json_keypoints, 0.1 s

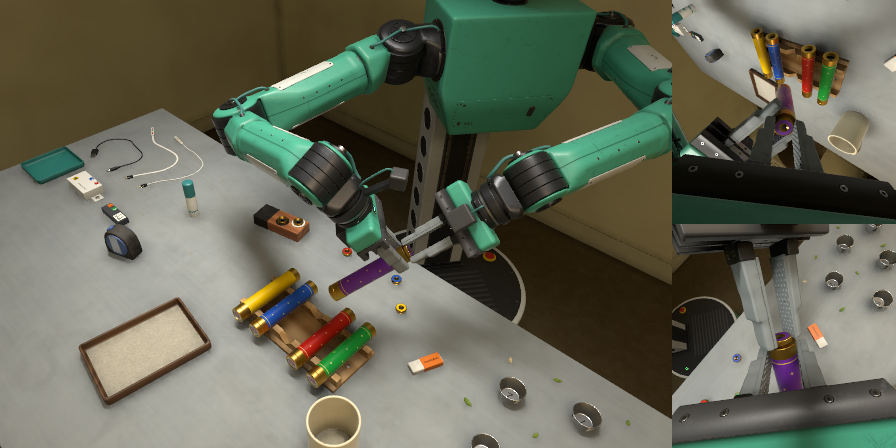R 598 -364 205, 6 60 -79, 100 -9 1, 29. L 600 -340 222, -8 -78 -62, 81 31 -49, 21. Camera 1181 -557 793, -75 11 -65, 14 99 1
{"right": {"points": [590.1, -436.7, 300.5, 573.2, -362.0, 204.9, 622.1, -366.6, 205.3]}, "left": {"points": [609.1, -246.8, 296.8, 616.5, -334.1, 212.3, 583.4, -346.8, 232.4]}}

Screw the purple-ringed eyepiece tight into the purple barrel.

{"right": {"points": [590.0, -436.8, 300.4, 587.4, -363.3, 205.0, 607.7, -365.2, 205.2]}, "left": {"points": [609.3, -247.0, 297.8, 618.6, -339.8, 220.1, 582.1, -341.2, 226.3]}}
